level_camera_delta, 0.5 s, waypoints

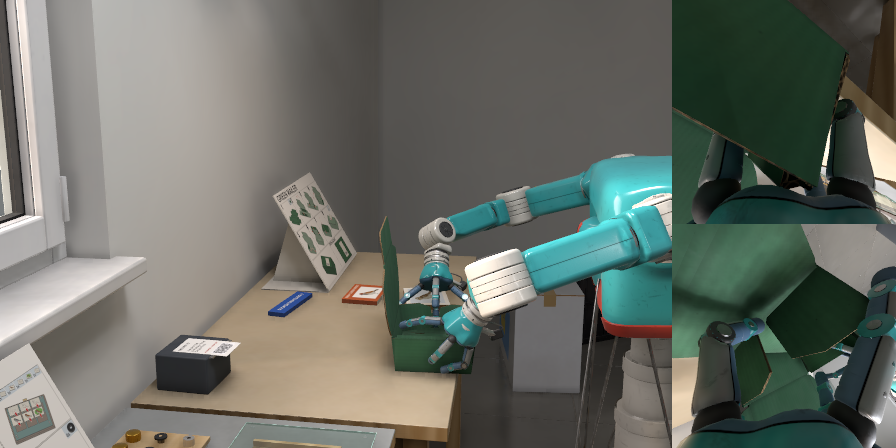R 222 614 1826, -8 74 -67, -10 -67 -73, 91, tips 0 -36 123, 96 0 109, 0 68 123, -96 0 108. L 191 627 1595, -58 78 22, 72 62 -30, 105, tips 0 29 122, 24 0 123, 0 -90 112, -4 0 121. Base. Camera 1410, 0 21 98, 100 1 0

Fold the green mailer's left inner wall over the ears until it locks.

R500500498500500500499t500500500i488500509m500500500r512500509 L499500500500500500499t500499499i498500499m500500500r503500498 B500500500
